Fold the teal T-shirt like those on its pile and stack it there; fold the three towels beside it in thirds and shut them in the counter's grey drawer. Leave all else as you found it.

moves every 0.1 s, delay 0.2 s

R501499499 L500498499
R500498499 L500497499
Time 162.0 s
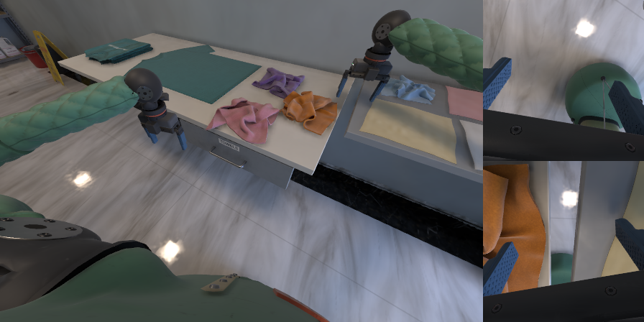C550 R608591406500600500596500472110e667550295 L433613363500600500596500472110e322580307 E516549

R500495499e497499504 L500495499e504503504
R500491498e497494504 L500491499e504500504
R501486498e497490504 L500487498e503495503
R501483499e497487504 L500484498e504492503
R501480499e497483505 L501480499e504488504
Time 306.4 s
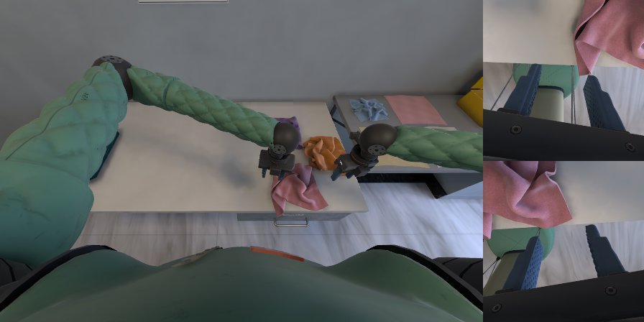C557 R591648327499600500599500516049e690552261 L526648328500600500598500481049e408571364 E500556

hold
R498503497500502499500 L500503496500499500503
R498509496500505499497 L502508492
R497516494500509500500 L505515489500498500500
R497521493500512500500 L507519487501496499500
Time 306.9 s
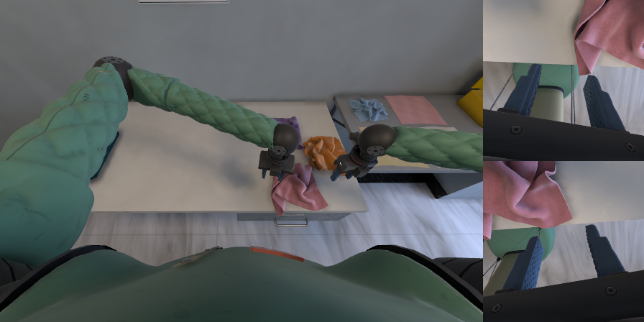C557 R591649327500600500599500514049e690552261 L526649327500600500598500482050e408572364 E500556

R496525493500514500500 L508523484501496499500e515519498
R496528492500515500497 L508526481500496500504e517521498
R496529492501515500500 L509527482500496500500e517523497
R496530491501515500500e497516510 L509528481500495500500e516526496
R495528491500516500500e496517510 L509526481501495499500e516525495
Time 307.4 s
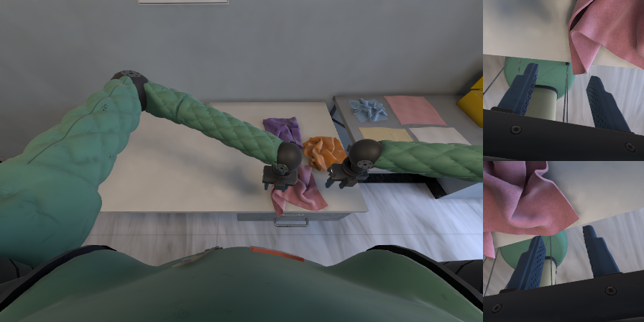C557 R589662324500600500600500491043e689554266 L530661320500600500599500488056e414581363 E500556

R496528491500516500496e496515512 L509527481500496499504e515525494
R496526492500515500500 L509525482500496499500
R496523493500512500500 L507522485500496500500
R496518494500510500500 L505517487500497500500
R498513496500507500500 L504512491500498500500
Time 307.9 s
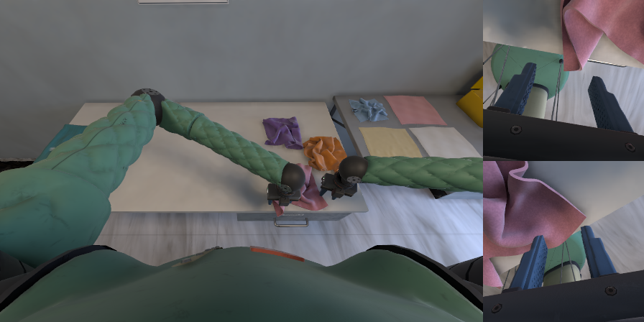C557 R588677320500600500594500465039e687561271 L535675311500600500600500496060e422594361 E500556

R498506497501504500500 L501506495
hold
hold
L499498499
hold
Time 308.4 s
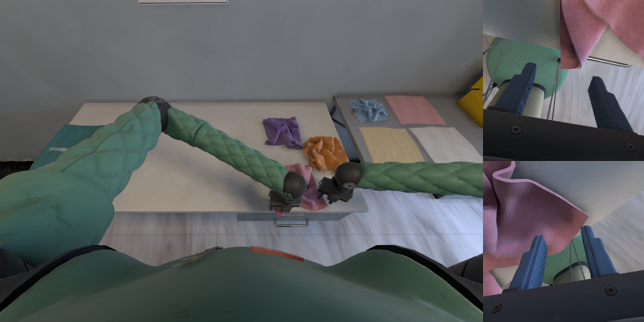C557 R587682319500600500590500457039e686564273 L537680308500600500600500499060e425600359 E500556

hold
R499499500
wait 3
R499499499 L500500499501500500495
R500501500 L500502499
R500503500 L501504499
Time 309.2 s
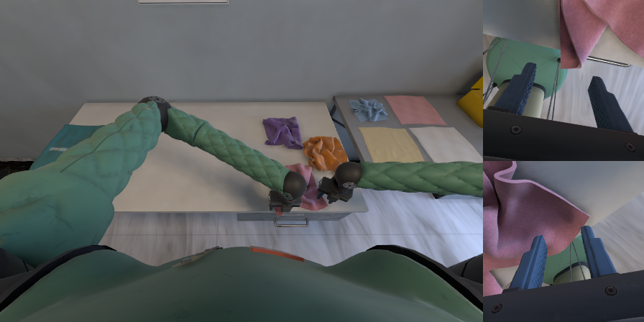C557 R587682319500600500590500457039e686564273 L537680308500600500600500499060e425599359 E500556

R500504500500499500500 L501505500
R500503499 L502505500
R501503499 L502505499
R501503499500499499500 L501504499
R500504500 L501504499
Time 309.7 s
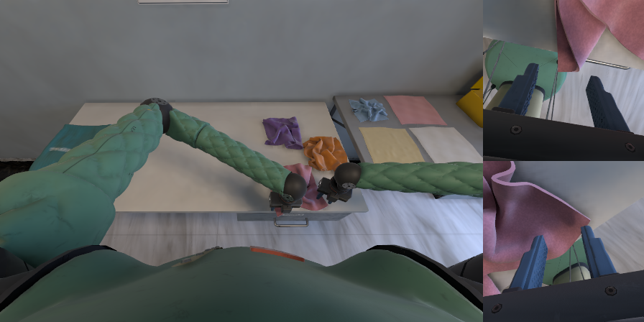C557 R587684319500600500591500458039e685565274 L538682308500600501600500499055e426601358 E500556

R500503500500499500500 L501504500
R500503500 L502505499e504501500
R500503499500499500500 L502504499
R500503499 L502504499
R500504500 L500505499
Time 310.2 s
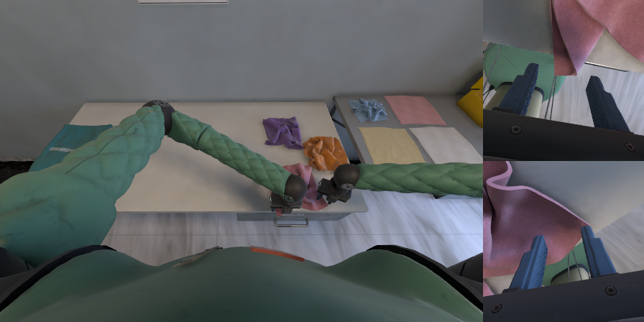C557 R588687320500600500591500459039e685566275 L539685309500600501600500499055e427602358 E500556

R499504500 L499505499
R498503499 L499505499
R499503499 L499505499
R499504499 L499505499
R499504499 L499504499
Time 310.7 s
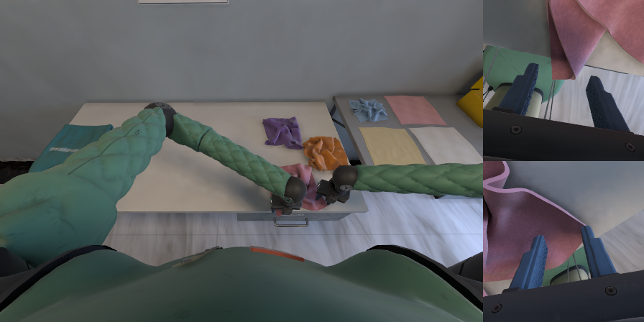C557 R588689320500600500591500460039e684567276 L539689308500600501600500499055e428604357 E500556

R499503498 L499504499
R499503499 L499505499
R499503499e497501507 L499505499
R499503499e497501507 L499505499
R500503499e497501506 L499505500
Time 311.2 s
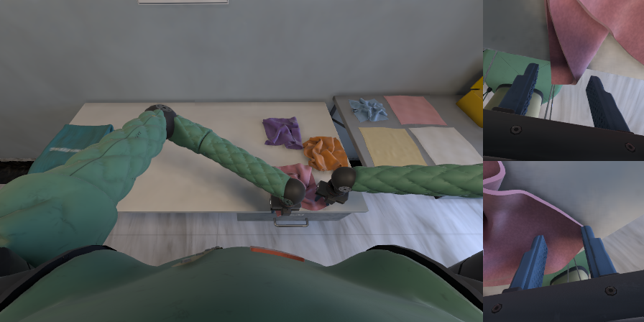C557 R588692320500600500591500459039e684568277 L539692309500600501600500499055e427606357 E500556

R499504499 L499505499
R499503499 L500504499
R499503499500500500497 L500503499
R499502499500500500508
R499502499 L499501499
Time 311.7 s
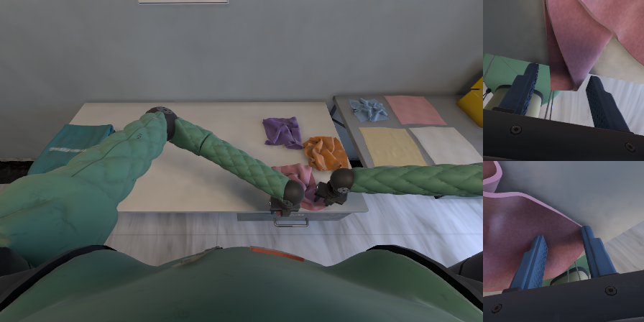C557 R588694320500600500591500460039e683568279 L539694309500600501600500499055e428607356 E500556

hold
R499498499 L499498499
hold
hold
hold
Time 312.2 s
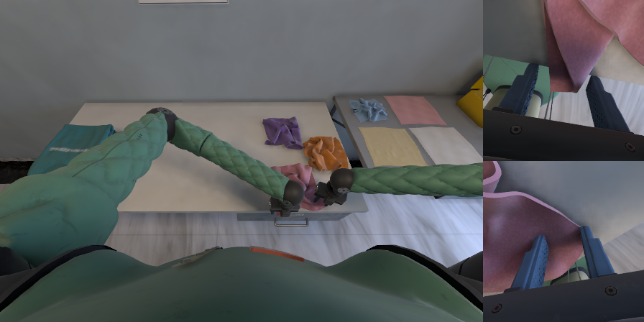C557 R588694320500600500591500460037e683568279 L539695309500600501600500499055e428608356 E500556

hold
L499499499
R500499499500500500493 L499499499500500500491
R499500499 L499500499
R497501500500500500490 L499501499500500500482
R496501501
R495501501 L499499500500500500490
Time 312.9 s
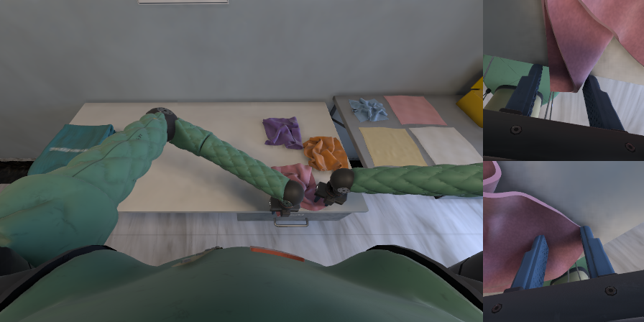C557 R588695320500600500591500460037e683568279 L539695309500600501600500499038e428608356 E500556

R495501501500500500490
R495500500500500500490 L500499499500500500490
R496500500500500500490 L500499499500500500490
R496501500500500499491 L499499499500500500492
R496501501
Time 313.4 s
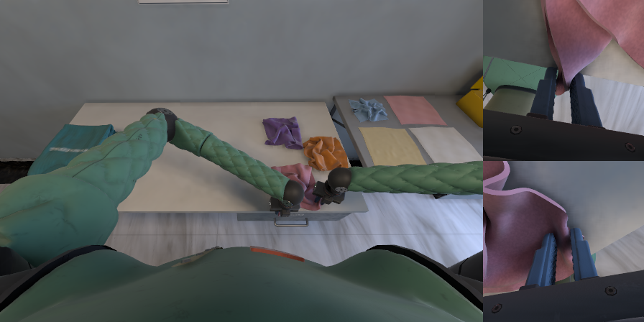C557 R586695321500600500591500460016e682569281 L540695309500600500600500499017e428608356 E500556

R495500501500500500500
L500499499500500499495
hold
hold
hold
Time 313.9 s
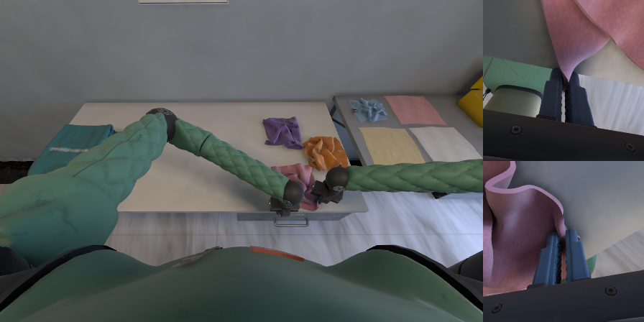C557 R585695321500600500591500460007e682570283 L540695309500600500600500499006e428608355 E500556

L499498499
L499498499500500500500
L499499499
hold
L499499499
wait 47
R498494499 L497492500
R497487499500501500500 L494485501500502500500
R496479499 L491477502500503500500
R496473499500502500500 L488472502500504500500e491479508
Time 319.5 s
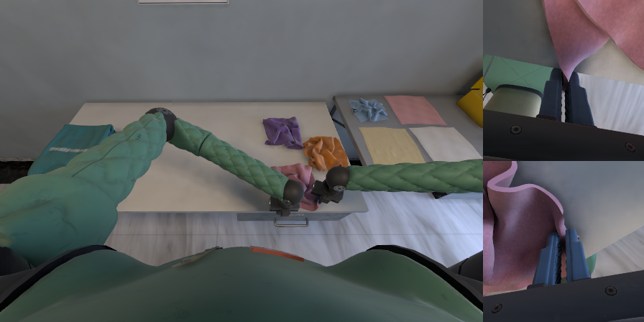C557 R584693321500600500591500460007e682570283 L539694309500600500600500499006e427608355 E500556

R494466499500502500500 L485465503500505500500e488474510
R493461500501503500500e504487495 L482460506500506500500e484469510
R490458500500503500500 L479458507500506500500e480468509
R489455501500503500500 L476454509500506500500e476464508
R487455501500503500500 L474455510500507500500e475464506
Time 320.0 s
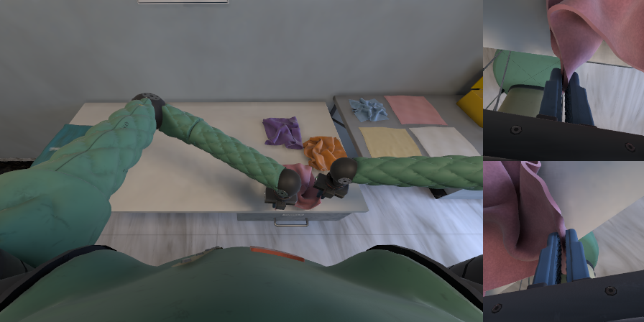C557 R582678321500600500590500456007e684565279 L532677311500600500600500490006e421597359 E500556

R486457502500504500500 L474456511500508501500e471463506
R484457503500505500500 L472457512500509501500e470462503
R483458505500506500495 L471458513500510500500e467462500
R481460508500506499500 L469460514500511500500e464463497
R478461510500506499500 L468461516500511501500e462463495
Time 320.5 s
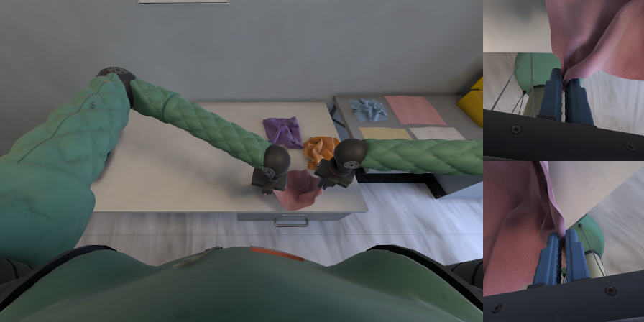C557 R576656323500600500586500450007e685559278 L519655317500600501597500477006e406578362 E500556

R476462513500506500500 L468462517500511501500e462465492
R475462515500506500500 L467464517500511500500e460467488
R474463516500506500500 L466465518500511500500e456469485
R473465517500506500500 L466465519500510500500
R472467518500507500500 L465466520500510501500
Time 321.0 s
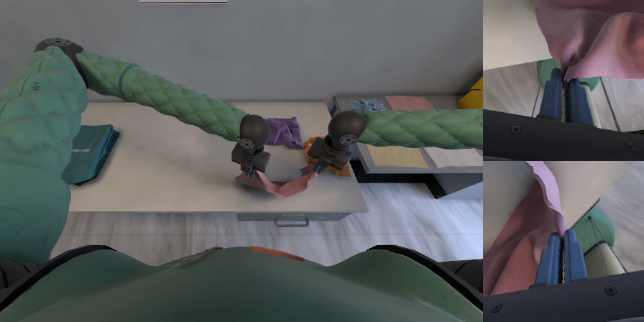C557 R565636330500600500581500441004e681553289 L503636326501600501591500458006e386559359 E500556

R471468519500507500500 L465468521500510501500
R470468520500506500500 L464469522500511500500e459475475
R470470520500506500500 L463471522500511500500
R469471521500507500500 L461471523500511500500
R469474520500507500500 L461474522500511500500
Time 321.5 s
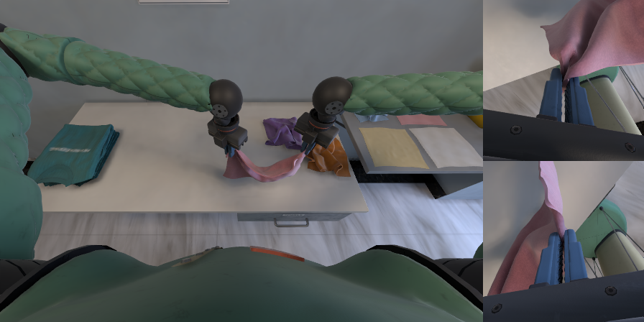C557 R551621340500600500574500432004e672547307 L486621337500600500582500442006e364546347 E500556

R468474521501506500500 L461473524500511500500
R468475522501506500500e471485532 L461476525500511501500
R468477523500506500500 L461477525500510501500e471491471
R467477524500506500500 L461477525501510500500
R466477524500507500500 L460477527501510500500
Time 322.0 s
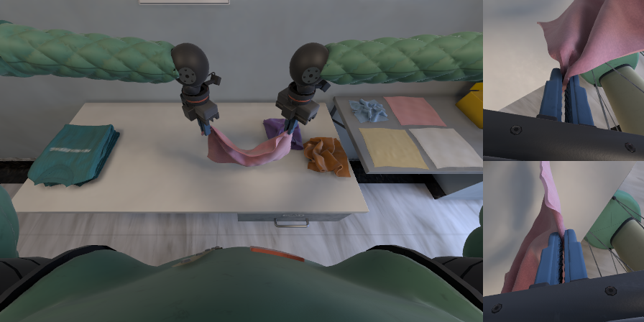C557 R536607351500600500566500424004e659538323 L467607350500600500569500428006e345538331 E500556

R467481523501507500500 L461481526500510500500
R467482525501506501500 L461481528500510501500
R467482526501506501500 L461482528501510501500e483498479
R469484525500506500500 L463484527501510500500e487498482
R471487523500505500500 L466486524500509500500
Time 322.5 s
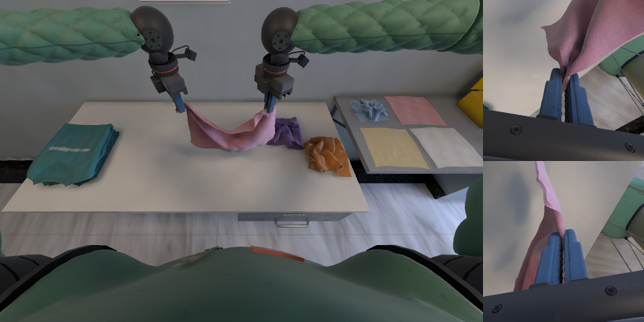C557 R518597364500600500557500418004e643532338 L446597364500600500555500417006e332535316 E500556

R475489520500504500500 L471488521500508501500
R480491517501504501500e474498515 L476490518501506501500
R485493513501503501500e480497511 L483492514501505501500
R489495509501502500500 L487494510500504500500
R494497504 L494496504
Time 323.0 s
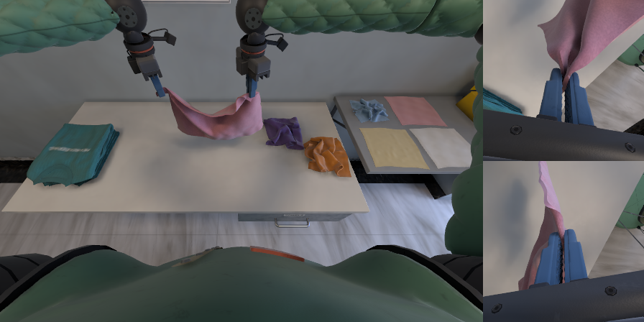C557 R505592375500600500550500414004e629528347 L431591376500600500544500410006e326535306 E500556

R498497501500501500500 L498497501
hold
hold
hold
hold
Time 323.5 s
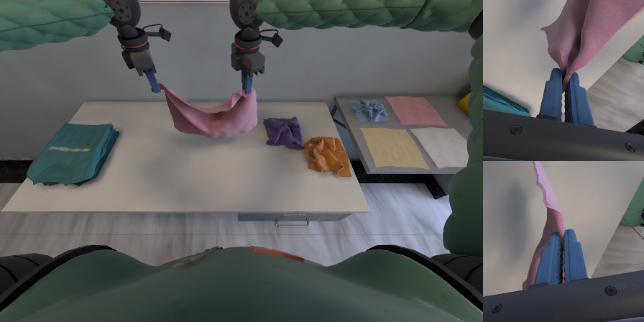C557 R502591377500600500549500413004e625526349 L428590378500600500541500409005e325535305 E500556

R502499498 L502499499
R503499498
hold
hold
L502498498
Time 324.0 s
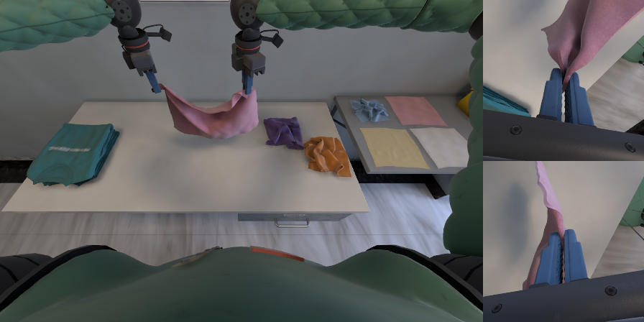C557 R503591377500600500549500413004e626527349 L428590378500600500541500409006e325535305 E500556

hold
hold
hold
hold
hold
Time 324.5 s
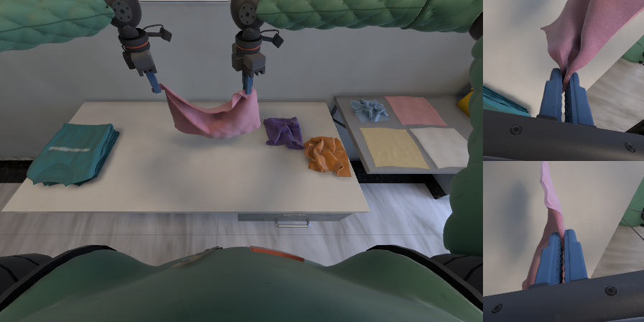C557 R503591377500600500549500413004e626527349 L428590378500600500541500409005e325535305 E500556

hold
hold
hold
hold
hold
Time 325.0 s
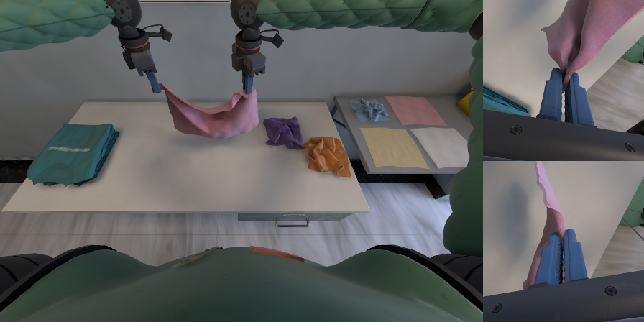C557 R503591377500600500549500413004e626527348 L428590378500600500541500409005e325535305 E500556

hold
hold
hold
hold
hold
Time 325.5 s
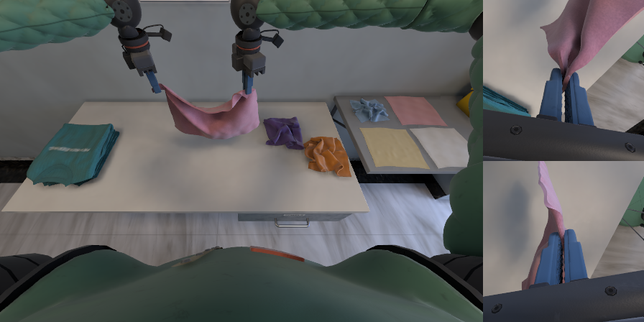C557 R503591377500600500549500413004e626527348 L428590378500600500541500409006e325535305 E500556

hold
hold
hold
hold
hold
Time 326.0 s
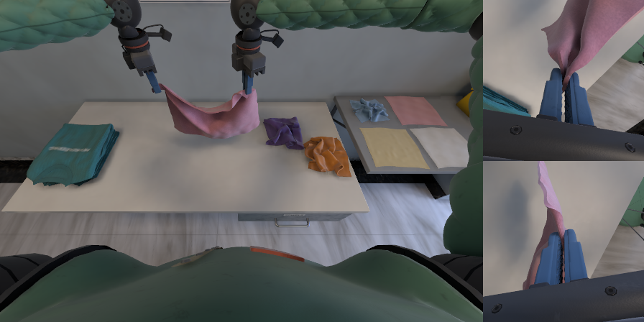C557 R503591377500600500549500413004e626527348 L428590378500600500541500409005e325535305 E500556

hold
hold
hold
hold
hold
hold
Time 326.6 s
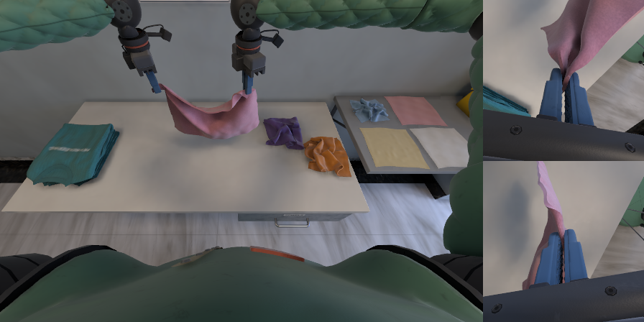C557 R503591377500600500549500413004e626527348 L428590378500600500541500409005e325535305 E500556

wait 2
R503499498 L500498499
R504499498 L497498499
R505498499 L495498499
R505498499 L495498499
R505498499 L495498499
R505499498 L495498499
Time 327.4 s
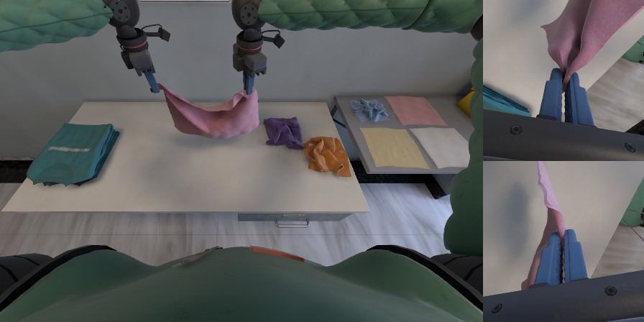C557 R504591377500600500549500413004e626527348 L427590378500600500541500409006e324535304 E500556

R504499498 L496498499
R504499498 L496498498
R505499499 L495498498
R505499499 L495499499
R505498498 L495498499
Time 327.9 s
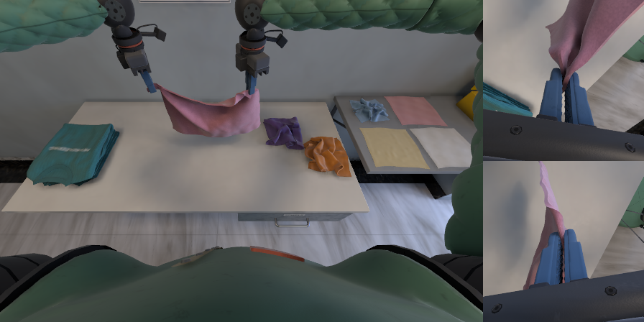C557 R506591377500600500549500413004e628527347 L424590378500600500541500409006e323536302 E500556

R505498498 L495498499
R505498499 L495498499e501497501
R505499499 L496498499e501499502
R505499499 L496498499e501501502
R505499499 L495499498
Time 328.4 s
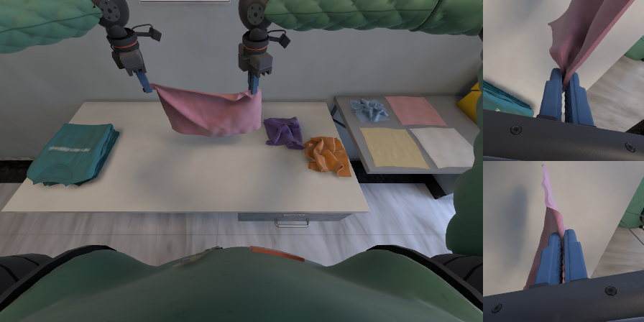C557 R508591377500600500549500413004e630527346 L420590378500600500541500409006e321536300 E500556

R505499498 L494499498
R505498498 L495497499
R501499499 L502498499
R500499499
hold
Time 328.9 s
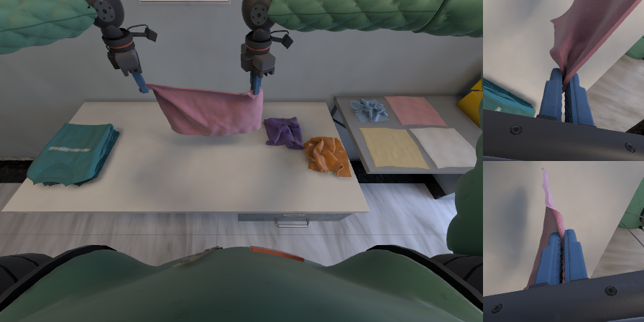C557 R509591377500600500549500413004e632528345 L417590378501600500541500409006e320536297 E500556

hold
hold
hold
hold
hold
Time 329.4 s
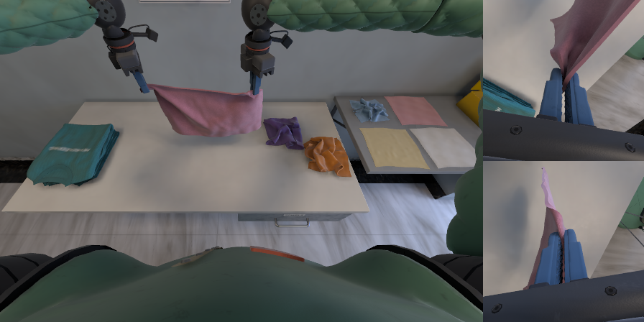C557 R509591377500600500549500413004e631528345 L418591378500600500541500409006e320536298 E500556

hold
hold
hold
hold
hold
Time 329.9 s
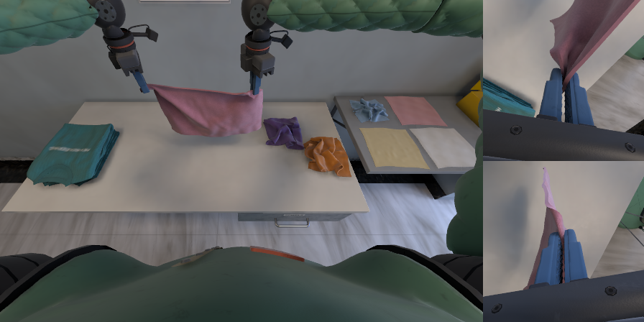C557 R509591377500600500549500413004e631528345 L418591378500600500541500409006e320536298 E500556

hold
hold
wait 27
R501498499 B500503500
B500510500
B500519499
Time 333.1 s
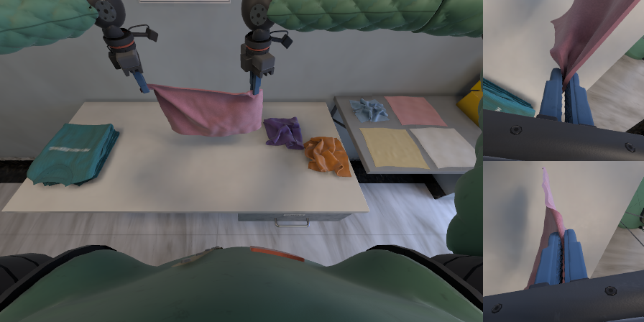C557 R509591377500600500549500413004e631528345 L418591378500600500541500409006e320536298 E500556

B500528499
B500537499
B501543499
B501549498
B500552498
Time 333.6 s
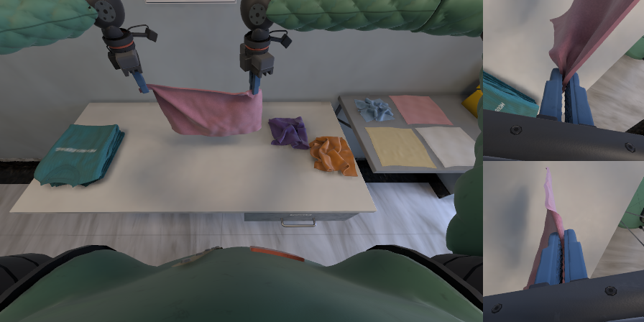C557 R508591377500600500549500413004e629528346 L417590378500600500541500409006e318536298 E500556

B500553498
B501550499
B501547499
B500542499
B500535499
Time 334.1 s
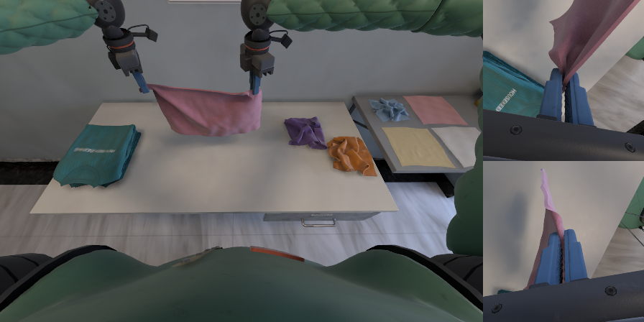C557 R509591377500600500549500413004e632528346 L418591378501600500541500409006e321536298 E500556

B500526500
B500517500
hold
hold
hold
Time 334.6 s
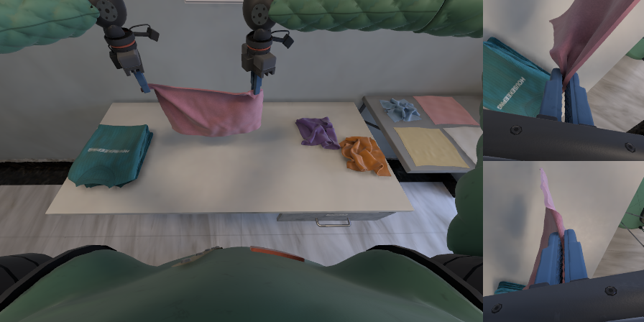C557 R510591377500600500549500413004e634528345 L419591378501600500541500409006e322536299 E500556

hold
hold
hold
hold
hold
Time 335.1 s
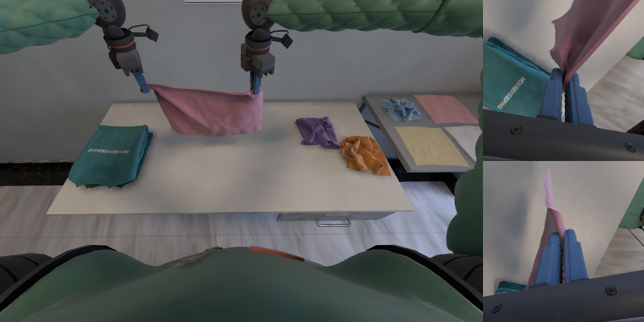C557 R509591377500600500549500413004e630528345 L418590378500600500541500409006e319536298 E500556

hold
R503499499 L503498499
hold
hold
hold
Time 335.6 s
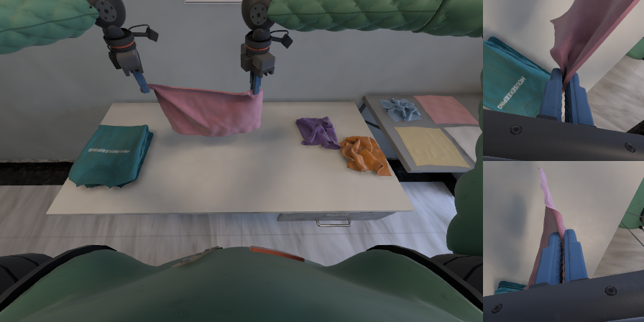C557 R509591377500600500549500413004e631528345 L418591378500600500541500409006e321536298 E500556

hold
hold
hold
hold
hold
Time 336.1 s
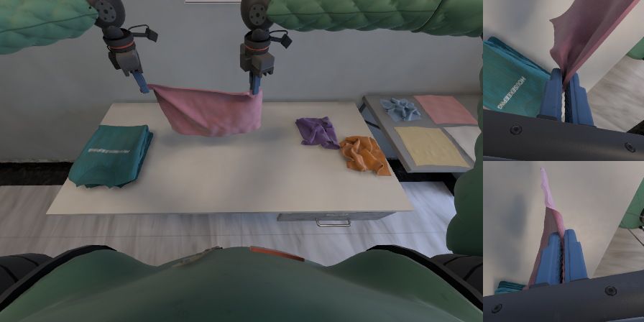C557 R509591377500600500549500413004e631528346 L418591378501600500541500409006e320536298 E500556

hold
hold
hold
hold
hold
